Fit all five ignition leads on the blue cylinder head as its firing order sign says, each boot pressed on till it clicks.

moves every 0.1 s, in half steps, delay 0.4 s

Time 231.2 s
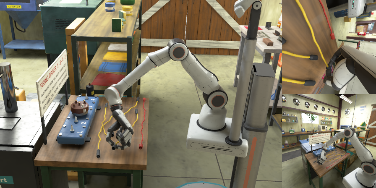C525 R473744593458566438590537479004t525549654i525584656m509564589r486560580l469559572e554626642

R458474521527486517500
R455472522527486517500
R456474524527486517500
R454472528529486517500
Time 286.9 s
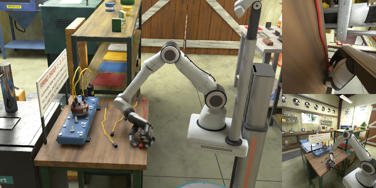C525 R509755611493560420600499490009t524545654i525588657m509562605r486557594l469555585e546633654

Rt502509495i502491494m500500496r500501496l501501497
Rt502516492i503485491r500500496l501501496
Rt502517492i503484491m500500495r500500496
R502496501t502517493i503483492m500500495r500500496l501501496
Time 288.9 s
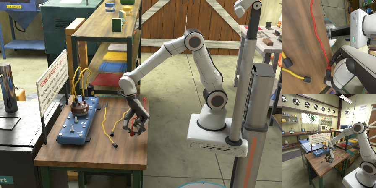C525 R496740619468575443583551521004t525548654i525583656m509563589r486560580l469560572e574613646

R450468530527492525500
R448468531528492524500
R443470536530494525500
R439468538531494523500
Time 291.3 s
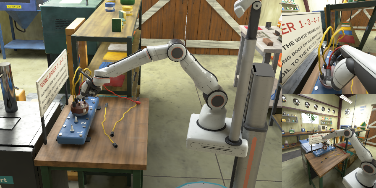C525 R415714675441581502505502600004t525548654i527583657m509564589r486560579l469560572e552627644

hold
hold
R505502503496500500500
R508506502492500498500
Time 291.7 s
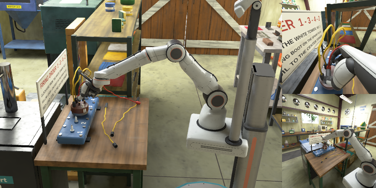C525 R415716676441581502504501600004t525549654i529583657m509564589r486561579l469560572e551628644

R505508503
R503510499498500499500
R503512499
R504510502
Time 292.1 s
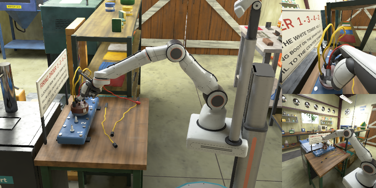C525 R415716676441581500505503600004t525549654i529583657m509564589r486561579l469560572e551628645

R504510502
R502510501
R502506501
hold
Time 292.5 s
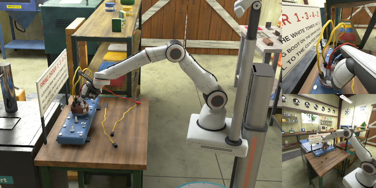C525 R415719676442581499505505600004t525549654i529583657m509564589r486561579l469560572e551628645

hold
R504506502
R504512502
R502518501
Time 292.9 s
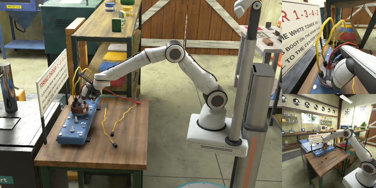C525 R415721676442581499505505600004t525549654i529583657m509564589r486561579l469560572e550629645

R502518501
R504522502
R504526502
hold
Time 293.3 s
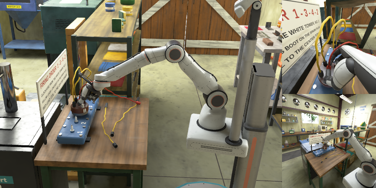C525 R415722676442581499505505600004t525548654i529583657m509564589r486561579l469560572e550629645

R504518502
hold
hold
R504514502t501516493i500483491m500500501r500500501l501499501
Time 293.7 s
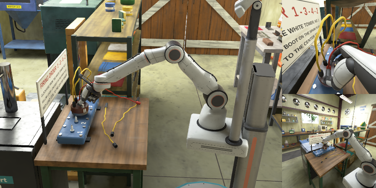C525 R415723676441581499505504600004t525548654i529583656m509564589r486561579l469560572e549630645

R504510502t500507497i499492495m500498507r500498506l502497504
R504506502t500496501i498504499m500501510r500497512l502497510
R505502503t500492502i499510501m500499513r500499508l501498507
R506498501t499492502i497512501m500499510r500499504
R502492501t499494501i497508501r500500503l500500502
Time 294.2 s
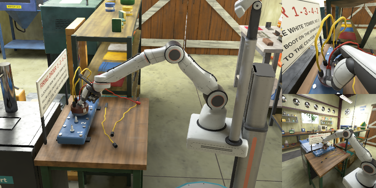C525 R415723676442581499505504600004t525548654i528583656m509564589r486560580l469559572e549630645

R500490500t500498500i498502500l500499503
R504492500i499499500m500500501r500500503
R515484497t500501500r500499502l500500502
R529474492i500498500r500499502
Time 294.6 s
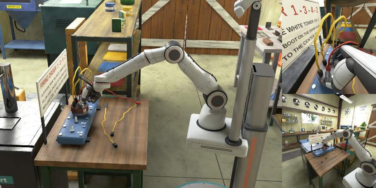C525 R416724676442581499505504600016t524540655i525593657m509562604r486558589l470556580e549630645

R549470483
R567472472
R578474462500498496500
R587478458498498490500i500500499
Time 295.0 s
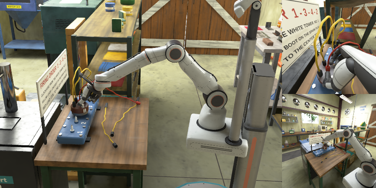C525 R417721675442581499505504600017t524540655i524594657m509562605r486557593l470556584e551629645

R593482460497496480500
R594486463497492471500
R594490470497490467500
R594494475496490464500i500500501
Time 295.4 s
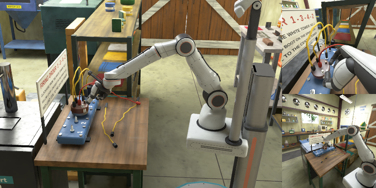C525 R432715668443582499504504600016t524540655i524593657m509562605r486557594l470556584e562619643

R595498486497488462500
R593502499497486462500
R587506514499486463500
R583510527501486464500
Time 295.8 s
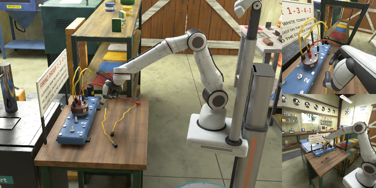C525 R453713661460591495500505600016t524540655i524593656m509562605r486557594l470556584e575612642

R580514546501486464500
R571518562501484467500
R561522577502484470500
R550522585506484471500
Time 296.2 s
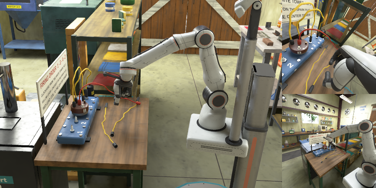C525 R474714661486599492491507599016t524540655i524593657m509562605r486557594l470556584e585609644

R539522590507484474500
R530524594508486477500
R523524600510486480500
R518524600512486481500
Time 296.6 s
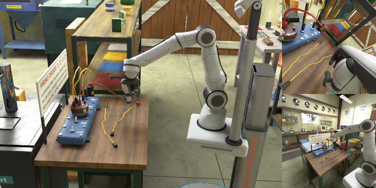C525 R490719675510599492481509598016t524540655i524593657m509562605r486557594l470556584e588608647

R512526599512488481500
R507526599513488484500
R505528599515486485500
R503530598515484483500
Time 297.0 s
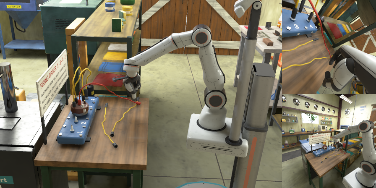C525 R497724696527596499472508596016t524540655i524593657m509562605r486557594l470556584e584609651

R502534596516484481500
R502536591517486484500
R506536571514490490500
R508532545510492494500
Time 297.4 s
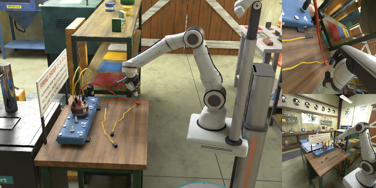C525 R499730719539591510463505593016t524540655i524593657m509562605r486557594l470556584e576612657

R507518522
hold
hold
hold
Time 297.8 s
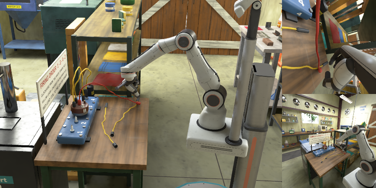C525 R500737737548585522455502590016t524540655i524593657m509562605r486557594l470556584e567618664

R501500498502500501500
hold
R506506501499498502500
R513516505498494504500
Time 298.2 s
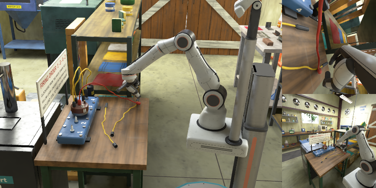C525 R501739739548584524454501589016t524540655i524593657m509562605r486557594l470556584e566619665

R520530506499492506500
R520542506497490510500
R514544503496490507500
R509538500498494504500
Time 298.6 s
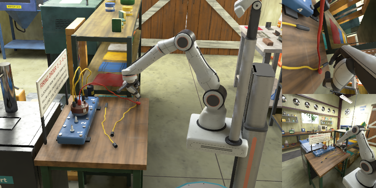C525 R501740739547585525453500588016t524540655i524593657m509562605r486557594l470556584e566619665

R502532496
R499522497
R498512499
hold
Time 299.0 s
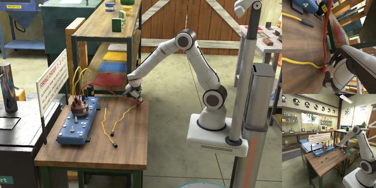C525 R504749740541587526447500585016t524540655i524593657m509562605r486557594l470556584e567619667

hold
R503498499
hold
Rt500505500i500494500
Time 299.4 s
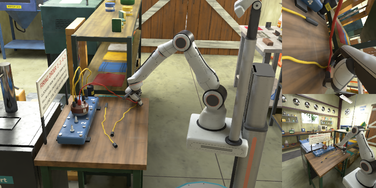C525 R504754740541587526447500585016t524540655i524593657m509562605r486557594l470556584e564621668

R503498499
R504500500i500494499
R504500500t500502499i501494499
Ri501494500
R504498500t500502500
Rt500499500i500499499
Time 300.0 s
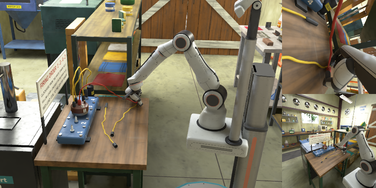C525 R504754740541587526447500585011t524544655i525589657m509562605r486557594l470556584e564621668

R504500500t501507497i501492496m500500498r500501498l501500499
Rt502515494i503486493m500499495r500500496l501500496
Rt502519492i503482491r500500496
Rm500500495r500500496l501501496
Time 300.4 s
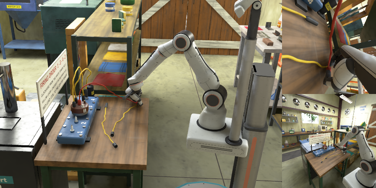C525 R504754740541587526447500585006t524545655i526584658m509562605r486557594l470556584e564621668

Rt502519492i503482491m500500495r500500496l501501496
Ri504482490r500500496
R500494500499500502500m500500496r500501496l500501497
R494476499500502504500m500500496r500501496l500501497
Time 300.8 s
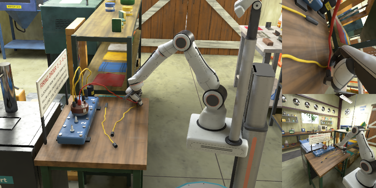C525 R505754740541587526447500585004t525547654i526582656m509561601r486557591l470556581e564621668

R486454497501506507500
R471436499499512515500t502519491i500481489m500501496r499501496l500501497
R458432503499518524500
R451434508499522529500
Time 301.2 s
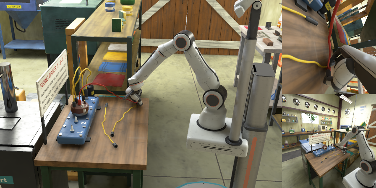C525 R504754740540588526447499585003t525548655i529582657m509561595r486557585l470557576e565620667

R445438510499522529500m500502498r500502498l500501499
R440440512497522528500
R432442514499522529500
R426444516499522529500r499502499
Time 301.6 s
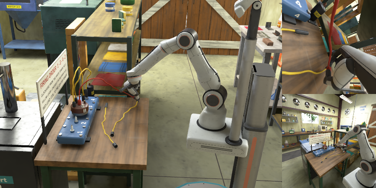C525 R498742740532592523455494589004t524547655i526582657m509562591r486558581l469559573e569617665

R424446517499522529500
R422448520500522530500
R422454520500522530500
R419456521499520529500
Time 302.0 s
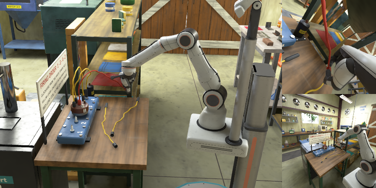C525 R483730742515597517473487596005t524547655i526582657m509564589r486560580l469560572e569618665

R417458520500520530500
R420464519500522530500
R423470518500522530500
R425474519500520530500
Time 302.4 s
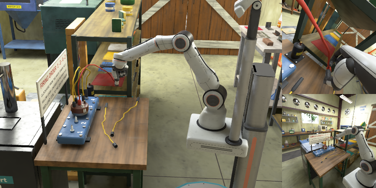C525 R464719746496599515493485599005t524547655i526582657m509564589r485561579l469560572e562622667

R429480519500520530500t501519491
R434488518500522530500
R441496514500522530500
R449504512499522531500
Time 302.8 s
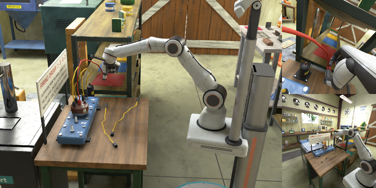C525 R442710751476595517516487598005t524547655i526582657m509564589r485561579l469560572e550633670

R456512511500520530500
R464526508500518525500
R473534504501514521500
R485534503
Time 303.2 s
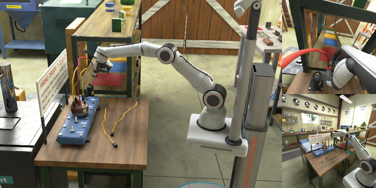C525 R428708755461590521532492594005t524547655i526583657m509564589r485561579l469560572e543642672

R495528502
R500514500
R503504499
hold
